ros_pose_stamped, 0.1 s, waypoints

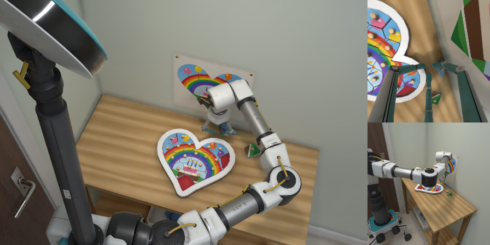R 645 -283 60, 21 -2 -98, 55 -83 13, 22, tips 0 -17 200, 16 8 200, -15 9 199. Base. Camera -310 -299 1472, 56 9 -82, 19 -98 2
pose: {position: {x: 0.6454, y: -0.2832, z: 0.0600}, orientation: {x: 0.950, y: 0.293, z: 0.096, w: 0.041}}
gripper: {position: 0.0222}
thumb: {thumb_x: 0.0000, thumb_y: -0.0172, thumb_z: 0.1996}
index: {index_x: 0.0155, index_y: 0.0084, index_z: 0.1999}
middle: {middle_x: -0.0153, middle_y: 0.0090, middle_z: 0.1990}
base: {forward: 0.0000, left: 0.0000, turn_left: 0.000}

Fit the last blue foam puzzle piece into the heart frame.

pose: {position: {x: 0.6672, y: -0.3136, z: 0.0595}, orientation: {x: 0.825, y: 0.548, z: 0.105, w: 0.091}}
gripper: {position: 0.0212}
thumb: {thumb_x: 0.0000, thumb_y: -0.0168, thumb_z: 0.1996}
index: {index_x: 0.0155, index_y: 0.0083, index_z: 0.1999}
middle: {middle_x: -0.0152, middle_y: 0.0088, middle_z: 0.1991}
base: {forward: 0.0000, left: -0.0005, turn_left: 0.000}
